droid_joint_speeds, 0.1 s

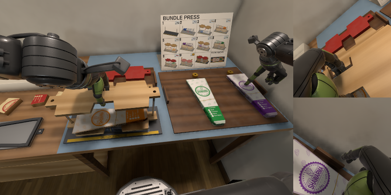R joints 114 74 -122 81 62 -89 102, 441 -617 86, 0 1 -100, -7 -100 -1, 96, tips 15 -11 123, 24 104 125, 6 105 126, -10 40 66, -21 39 59. L joints 127 35 -106 131 78 -75 94, 393 73 188, 1 0 -100, -100 8 -1, 40, tips 15 -16 124, 23 -71 125, 7 -71 125, -10 -42 56, -22 -42 51. Torso joints 309. Base. Head -10 49. Camera 98 -16 494, 64 -12 -76, -18 -98 0

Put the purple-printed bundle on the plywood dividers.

[0.00, 0.00, 0.00, 0.00, 0.00, 0.00, 0.00, 0.00, 0.000, 0.000, 0.000, 0.000, 0.000, 0.000, 0.000, 0.000, 0.000, 0.000, 0.000, 0.000, 0.000, 0.000, 0.000, -0.06, -0.05, -0.05, -0.02, -0.05, -0.01, 0.00, 0.74, 0.000, 0.000, 0.000, 0.000, 0.000, 0.000, 0.000, 0.000, 0.000, 0.000, 0.000, 0.000, 0.000, 0.000, 0.000, 0.000, 0.000, 0.000, 0.00, 0.00, 0.00]
